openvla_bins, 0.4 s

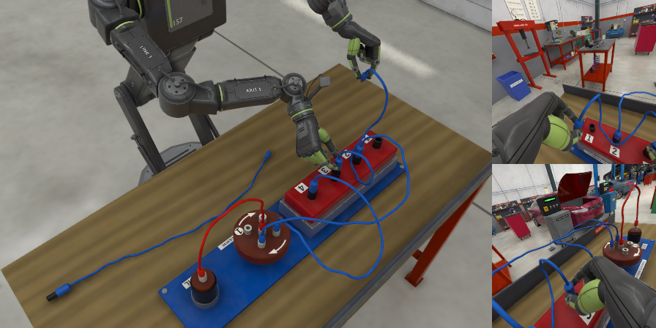R 230 -5 1119, 71 63 31, -35 70 -62, 6, tips 16 32 124, 15 61 125, 6 45 62, -10 43 56, -22 42 50. L 308 -234 1143, 6 94 34, -99 3 10, 3, tips 16 -34 124, 16 -59 125, 6 -45 63, -10 -43 55, -22 -42 50. Base. Camera 1004, 0 -66 -76

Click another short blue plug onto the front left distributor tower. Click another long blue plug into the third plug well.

128 135 137 128 128 128 0 129 138 122 130 118 122 128 128 128 128 128 128 128 128 128 128 128 128 128 128 128 0 128 128 128 128 128 128 128 128 128 128 128 128 128 128 128 128 128 128
